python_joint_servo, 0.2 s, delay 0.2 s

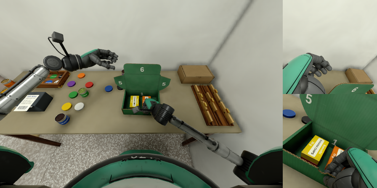R joints 12 33 -51 128 1 -74 66, 361 -18 843, 1 26 -96, 100 0 1, 0, tips 16 42 123, 21 54 124, 4 54 124, -12 54 121, -27 53 109. L joints 25 59 -22 113 96 -36 42, 505 133 1078, 0 -92 -39, -100 1 -2, 66, tips 15 -6 124, 21 -87 125, 4 -87 125, -13 -88 121, -28 -90 109. Torso joints 299. Base. Head 0 49. Camera 107 0 1346, 60 0 -80, 0 -100 0
right.servo_j([0.216, 0.573, -0.883, 2.230, 0.025, -1.298, 1.157])
right.gripper.move(0.000)
right.move_thumb(0.016, 0.042, 0.123)
right.move_index(0.021, 0.054, 0.124)
right.move_middle(0.004, 0.054, 0.124)
right.move_ring(-0.012, 0.054, 0.121)
right.move_little(-0.027, 0.053, 0.109)
left.servo_j([0.429, 1.027, -0.378, 1.974, 1.681, -0.620, 0.724])
left.gripper.move(0.066)
left.move_thumb(0.015, -0.006, 0.124)
left.move_index(0.021, -0.087, 0.125)
left.move_middle(0.004, -0.087, 0.125)
left.move_ring(-0.013, -0.088, 0.121)
left.move_little(-0.028, -0.090, 0.109)
torso.move(0.299)
base.move(0.000, 0.000, 0.000)
head.move(0.000, 0.854)

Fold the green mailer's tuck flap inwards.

right.servo_j([0.203, 0.577, -0.884, 2.216, 0.026, -1.287, 1.166])
right.move_thumb(0.018, 0.065, 0.112)
right.move_index(0.020, 0.042, 0.119)
right.move_middle(0.004, 0.049, 0.122)
right.move_ring(-0.012, 0.052, 0.120)
right.move_little(-0.026, 0.052, 0.109)
left.servo_j([0.462, 0.992, -0.434, 1.982, 1.600, -0.604, 0.782])
left.gripper.move(0.054)
left.move_thumb(0.015, -0.014, 0.124)
left.move_index(0.021, -0.078, 0.125)
left.move_middle(0.004, -0.079, 0.125)
left.move_ring(-0.013, -0.079, 0.121)
left.move_little(-0.028, -0.083, 0.109)
head.move(-0.003, 0.854)
